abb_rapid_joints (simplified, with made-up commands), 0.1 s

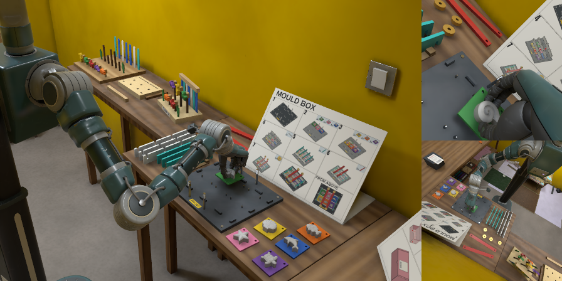R joints -13 47 22 110 49 -69 2, 444 -420 61, 1 0 -100, 100 -2 1, 28, tips 16 25 124, 24 68 125, 5 67 126, -10 42 56, -22 42 51. Torso joints 706. Base. Camera -521 -1031 833, 71 50 -50, 59 -81 2
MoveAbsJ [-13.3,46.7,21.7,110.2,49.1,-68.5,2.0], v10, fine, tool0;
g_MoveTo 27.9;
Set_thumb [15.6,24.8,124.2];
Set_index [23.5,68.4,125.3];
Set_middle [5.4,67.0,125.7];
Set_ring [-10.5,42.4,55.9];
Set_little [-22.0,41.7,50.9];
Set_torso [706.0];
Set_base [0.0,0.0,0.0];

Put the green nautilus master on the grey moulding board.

MoveAbsJ [-9.3,44.5,14.4,114.3,42.6,-70.5,8.8], v400, fine, tool0;
g_MoveTo 13.0;
Set_thumb [16.4,41.4,120.1];
Set_index [22.6,60.3,123.5];
Set_middle [5.4,58.3,122.8];
Set_ring [-10.7,42.3,56.0];
Set_little [-21.6,41.7,50.9];
Set_base [-0.2,-0.2,0.0];
